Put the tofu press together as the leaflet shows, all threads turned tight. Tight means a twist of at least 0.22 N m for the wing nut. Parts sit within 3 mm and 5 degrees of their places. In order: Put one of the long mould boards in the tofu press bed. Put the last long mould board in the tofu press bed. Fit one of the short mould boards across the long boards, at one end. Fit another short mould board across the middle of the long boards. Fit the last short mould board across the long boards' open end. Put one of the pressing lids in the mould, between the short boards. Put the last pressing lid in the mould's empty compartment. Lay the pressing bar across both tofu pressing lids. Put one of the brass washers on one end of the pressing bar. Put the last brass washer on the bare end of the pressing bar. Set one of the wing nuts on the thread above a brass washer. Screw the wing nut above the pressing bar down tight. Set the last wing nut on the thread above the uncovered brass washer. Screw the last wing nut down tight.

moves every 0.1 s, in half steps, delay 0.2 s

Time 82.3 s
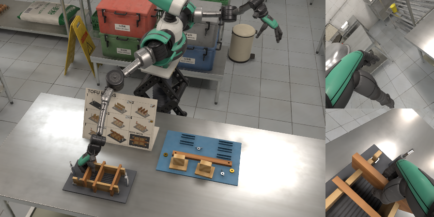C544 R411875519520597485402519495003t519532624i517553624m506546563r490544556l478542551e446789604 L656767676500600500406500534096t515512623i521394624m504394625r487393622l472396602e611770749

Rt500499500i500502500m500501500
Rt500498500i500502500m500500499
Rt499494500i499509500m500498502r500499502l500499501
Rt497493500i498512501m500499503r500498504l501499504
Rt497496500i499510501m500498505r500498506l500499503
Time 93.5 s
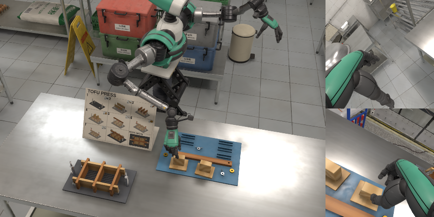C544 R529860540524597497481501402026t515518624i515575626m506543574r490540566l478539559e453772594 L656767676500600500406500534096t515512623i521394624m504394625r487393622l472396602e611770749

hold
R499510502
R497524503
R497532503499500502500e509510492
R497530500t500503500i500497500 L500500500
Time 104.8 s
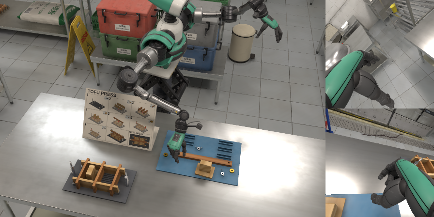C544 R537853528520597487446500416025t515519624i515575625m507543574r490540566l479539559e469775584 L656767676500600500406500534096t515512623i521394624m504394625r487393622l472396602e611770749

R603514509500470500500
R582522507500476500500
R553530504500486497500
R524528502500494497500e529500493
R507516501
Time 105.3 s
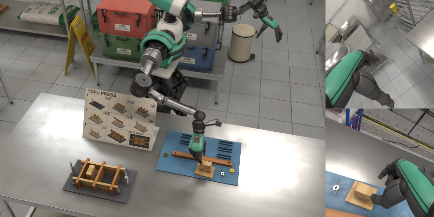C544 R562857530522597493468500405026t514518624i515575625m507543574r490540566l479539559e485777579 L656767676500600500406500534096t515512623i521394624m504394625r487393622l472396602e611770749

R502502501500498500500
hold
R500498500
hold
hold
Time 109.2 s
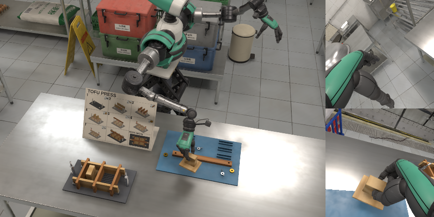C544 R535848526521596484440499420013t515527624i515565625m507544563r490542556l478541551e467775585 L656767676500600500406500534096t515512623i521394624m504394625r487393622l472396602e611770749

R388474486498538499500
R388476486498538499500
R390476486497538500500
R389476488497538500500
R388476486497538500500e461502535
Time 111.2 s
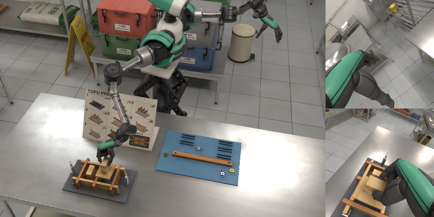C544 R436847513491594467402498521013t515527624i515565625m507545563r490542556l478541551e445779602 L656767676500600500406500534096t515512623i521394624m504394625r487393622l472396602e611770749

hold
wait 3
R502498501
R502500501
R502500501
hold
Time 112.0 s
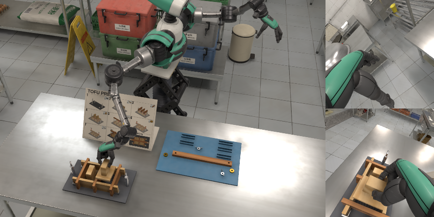C544 R436848513490594467402497521013t515527624i515565625m507545563r490542556l478541551e445779602 L656767676500600500406500534096t515512623i521394624m504394625r487393622l472396602e611770749

hold
R502510501497500497500e496512505 Le499500502
R503520503494500495500
R502522504
R501516506
R502508507
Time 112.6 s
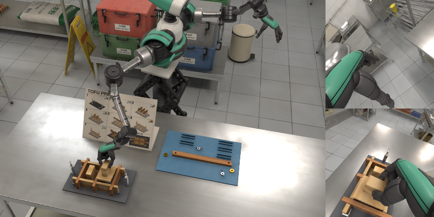C544 R437851514492593464402500522013t515527624i515565625m507545563r490542556l478541551e444781603 L656767676500600500406500534096t515512623i521394624m504394625r487393622l472396602e611770749

R502504507
R500504503506500499500
R498506496510500498500
R499508492513500497500
R498510490513500497500
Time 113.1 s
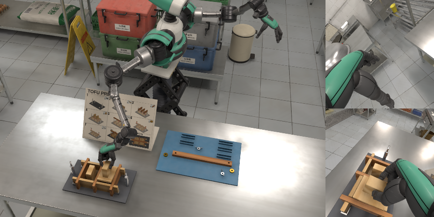C544 R437853515493594466402500521013t515527624i515565625m507545563r490542556l478541551e445782602 L656767677500600500406500534096t515512623i521394624m504394625r487393622l472396602e611770749

R499518492
R500530497
R500540500
R500546500
R501544498
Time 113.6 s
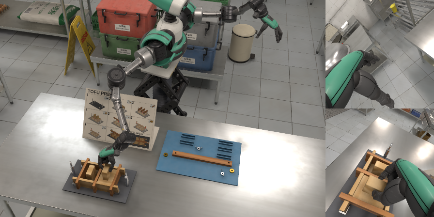C544 R437859513494596472402500522013t515527624i515565625m507545563r490542556l478541551e449783599 L656767676500600500406500534096t515512623i521394624m504394625r487393622l472396602e611770749

R500538500
R501522498
hold
hold
hold
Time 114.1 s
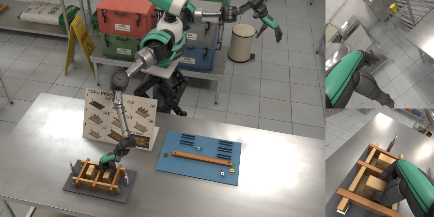C544 R437868513494596472402500522013t515527624i515565625m507545563r490542556l478541551e452786596 L656767676500600500406500534096t515512623i521394624m504394625r487393622l472396602e611770749

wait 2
R499500502
R497500503t501510498i501491498r500501500
Rt500503499i500497499
R499498502t500499500i500501500r500499500
Rt500499500i500501500r500499500
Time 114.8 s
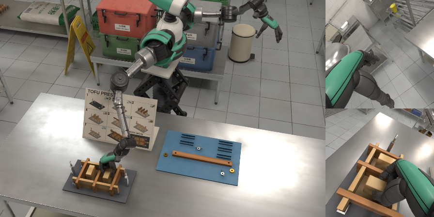C544 R437868513494596472402500521013t515527624i515565625m507545563r490543556l478541551e452785597 L656767677500600500406500534096t515512623i521394624m504394625r487393622l472396602e611770749

R500494500t500498500i500502500
R500474500t500498500i500502500
R503452503500498500500t500495500i500505500m500500502r500500501l500499501
R528448510503488500500t500496500i500505500m500499506r500498503l500499503
R557456518504478501500t500499500i500502500m500498507r500499506l501498506
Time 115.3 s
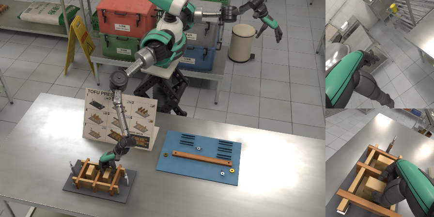C544 R437861513494596472402500520021t515522624i515571625m507544564r491542557l478540551e450784598 L656767676500600501406500534096t515512623i521394624m504394625r487393622l472396602e611770749

R579474523506470499500t500499500i500502500m499499507
R588488525506468499500t500499500m499500505r500500503e486494514
R592498526507466501500r500500502l500500502e492500509
R594502527507466501500t500499500i500501500m500501502r500500502
R593506529507466501500l500500502
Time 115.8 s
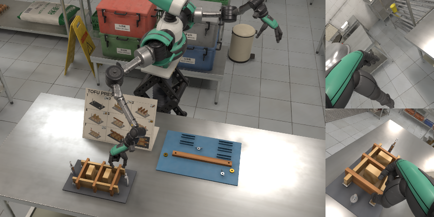C544 R459857520501597477400500494023t515520624i515574625m506543573r491540563l479539558e446781602 L656767676500600501406500534096t515512623i521394624m504394625r487393622l472396602e611770749

R593508529507466501500r499500502
R594508527507466501500
R595508525507466501500t500499500
R594508527506466502500r500500501
R594508527506466502500e522502479
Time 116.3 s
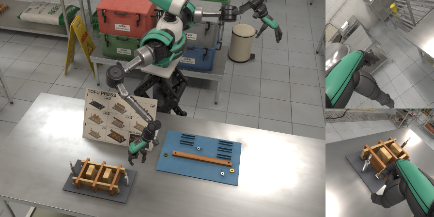C544 R483859527506599484407500464024t515520624i515574625m506544574r490540565l478539559e448779599 L656767676500600500406500534096t515512623i521394624m504394625r487393622l472396602e611770749

R592508526506466502500
R594508527506464502500
R594508527506464502500
R594508527505466504500t500499500i500501500
R594508527505466504500
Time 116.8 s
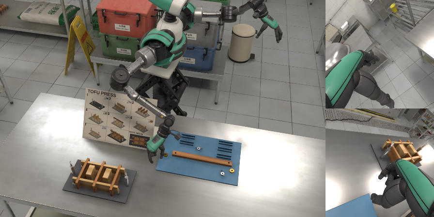C544 R504862533507599491420500440025t515519624i515574625m506544574r490540566l478539559e455778593 L656767676500600500406500534096t515512623i521394624m504394625r487393622l472396602e611770749

R594508527505466504500
R595510528505466504500
R595510528503466505500
R595510528503466505500
R594512527503466505500t501499500
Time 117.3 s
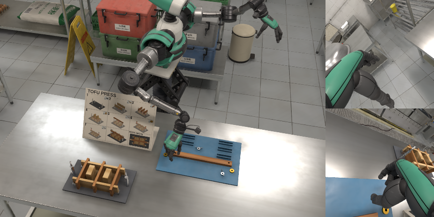C544 R531865541504600497444499417026t515518624i515575625m506544574r490540566l478539559e469777584 L656767676500600500406500534096t515512623i521394624m504394625r487393622l472396602e611770749

R594514527503466505500
R593516529503466505500t500499500
R590520529503468505500
R582526525502470504500i500501500
R562532519500478503500
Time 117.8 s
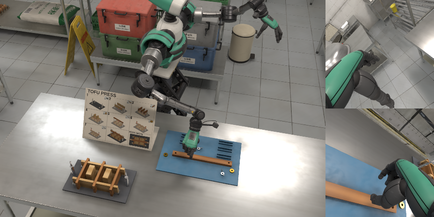C544 R554869548499600500470500405027t515518624i515576625m506544574r490540566l478539559e488776578 L656767676500600500406500534096t515512623i521394624m504394625r487393622l472396602e611770749

R535536510502486501500
R515524504
hold
hold
hold
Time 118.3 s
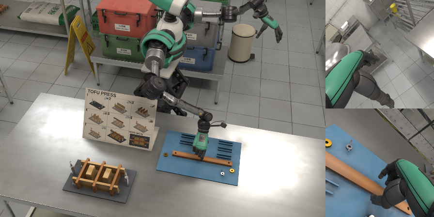C544 R561875550498600501479501402028t515518624i515576625m506544574r490540566l478539559e497778577 L656767676500600500406500534096t515512623i521394624m504394625r487393622l472396602e611770749

hold
hold
R500514500
R497530500t500503500i500497500
R497536500t500505500i500495500
R500530500i500495500
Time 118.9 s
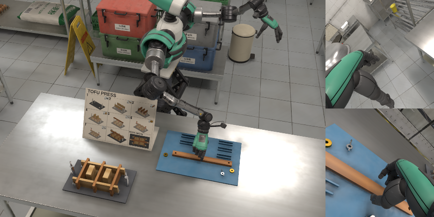C544 R561879550498600501479501402025t515519624i515575625m506544574r490540566l478539559e499779577 L656767676500600500406500534096t515512623i521394624m504394625r487393622l472396602e611770749

R502518501t500504500i500495500
R500506500t500504500i500495500
R499502502t500504500i500495500
Rt500504500i500495500
Rt500504500i500494500
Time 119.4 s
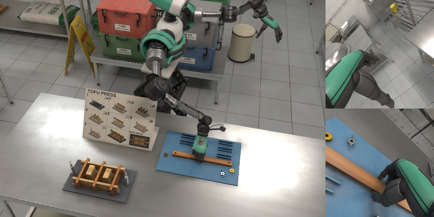C544 R561882550498600501479500402016t515525624i515569626m506544574r490540566l478539559e501780578 L656767677500600500406500534096t515512623i521394624m504394625r487393622l472396602e611770749

Rt500501500i500497500
Rt500505499i501493498m500500499r500500499
R499504502t501509498i502489497m500500497r500500497l501501498
Rt501511497i502488497
R500502503500500500500m500500497r500500497l501501497
Rt500512497i501488497m500500497r500500497
Rm500500497r500500497l500500498
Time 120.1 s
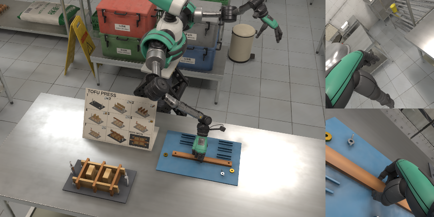C544 R561882550498600500479500402014t515527624i516567626m506544571r490540563l479540557e501780578 L656767677500600500406500534096t515512623i521394624m504394625r487393622l472396602e611770749

R500500500m500500497r500500497l500500498
R496482499
R485462496t502511498m500500497r500501497l500501498
R459450487
R430450482m500500497r500501498l500501498
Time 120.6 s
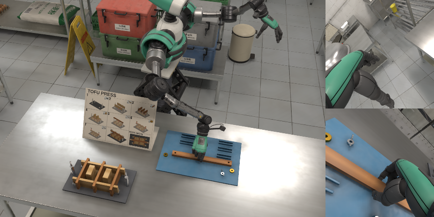C544 R559877549498600501479500402014t515527624i515567625m506544566r490541558l478541553e498779577 L657767676500600500406500534096t515512623i521394624m504394625r487393622l472396602e611770749

R406454476
R396458473
R389464469499500502500t500512497m500501499r500501499l500501499e385498543
R389468469
R390472470
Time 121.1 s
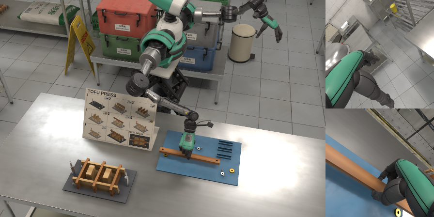C544 R534867543498600500479500402014t515527625i515567625m506545563r490542557l478542551e471776583 L656767676500600500406500534096t515512623i521394624m504394625r487393622l472396602e611770749

R387472471
R387472471
R387474471e427488565
R389474469e440492562
R390474470e449488559
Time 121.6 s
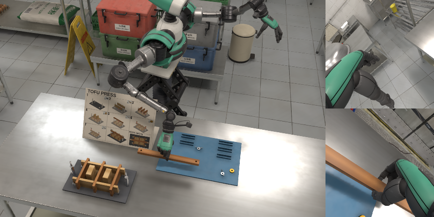C544 R509860536498600500479500402014t515527625i515567625m506545563r490542556l478542551e448774598 L656767676500600500406500534096t515512623i521394624m504394625r487393622l472396602e611770749

R390474470500500503500e459484554
R389474472
R390472470
R389474472
R389472472
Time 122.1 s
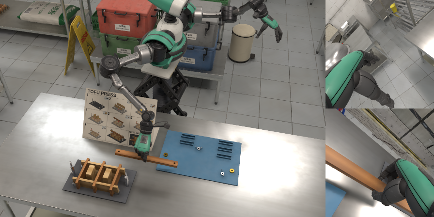C544 R478853528497600500479500402014t515527625i515567625m506545563r490542556l478542551e437770612 L656767676500600500406500534096t515512623i521394624m504394625r487393622l472396602e611770749

R387474471
R390474470e489488520
R390476470500500500500e493492512
R389478472e495494509
R389484472e499504502
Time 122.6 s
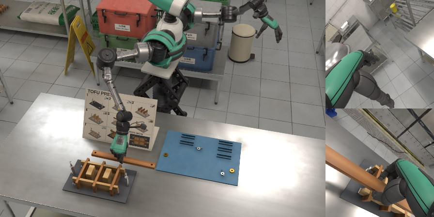C544 R449846520497600500479500402014t515527625i515567625m506545563r490542556l478542551e434765619 L656767676500600500406500534096t515512623i521394624m504394625r487393622l472396602e611770749

R395488471e500518497
R405496472
R431512480
R459524490
R484520497
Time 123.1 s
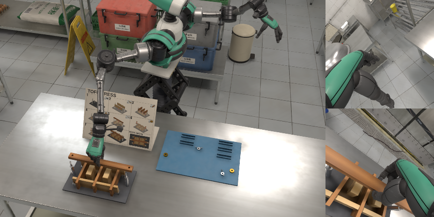C544 R426846514497600500478499402014t515527625i515567625m506545563r490542556l478542551e434770618 L656767676500600500406500534096t515512623i521394624m504394625r487393622l472396602e611770749

hold
hold
hold
R500500500
R500502500501500498500
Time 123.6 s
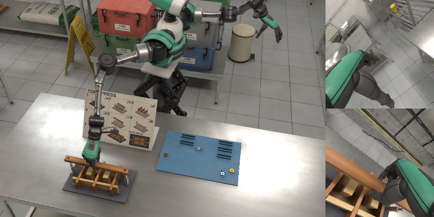C544 R425848514497600500479499402014t515527625i515567625m506545563r490542556l478542551e435771617 L656767676500600500406500534096t515512623i521394624m504394625r487393622l472396602e611770749

R502508504503498497500
R504516508502498494500
R502516507
R500514503
R500514500
